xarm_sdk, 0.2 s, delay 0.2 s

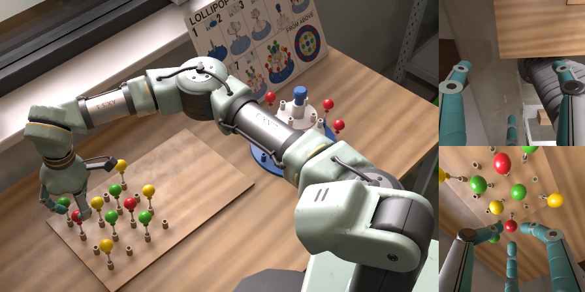R 601 -258 887, 0 0 -100, 3 100 0, 34, tips 0 -25 147, 22 12 146, -22 13 147. L 414 181 1103, 0 0 -100, 0 -100 0, 142, tips 0 82 147, 71 -41 147, -71 -41 147. Base. Camera 87 348 1887, 21 -64 -74, -95 -31 0
right.set_servo_cartesian([600.6, -258.2, 886.7, 180.0, -0.2, 178.1])
right.set_gripper_position(205)
right.move_thumb(0.0, -25.1, 146.5)
right.move_index(22.0, 12.2, 146.4)
right.move_middle(-21.6, 12.9, 146.5)
left.set_servo_cartesian([414.1, 180.8, 1103.1, -180.0, 0.1, 0.0])
left.set_gripper_position(850)
left.move_thumb(0.0, 82.0, 146.6)
left.move_index(71.1, -41.0, 146.5)
left.move_middle(-71.1, -41.0, 146.5)
base.move(0.0, 0.0, 0.0)

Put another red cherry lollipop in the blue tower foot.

right.set_servo_cartesian([602.0, -260.1, 872.9, 180.0, -0.1, 178.1])
right.set_gripper_position(207)
right.move_index(21.9, 12.0, 146.5)
right.move_middle(-21.4, 12.9, 146.6)
left.set_servo_cartesian([414.4, 181.1, 1102.8, -180.0, 0.1, 0.0])
